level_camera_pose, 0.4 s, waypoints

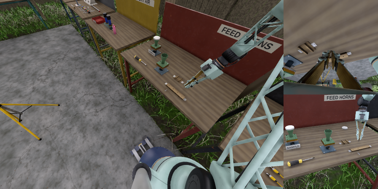R 404 650 521, -52 85 -6, 4 -4 -100, 8. Camera 710, 0 84 55, 100 0 0
R601662380448585494504496400008

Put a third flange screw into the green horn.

R591656389486598484531489406000
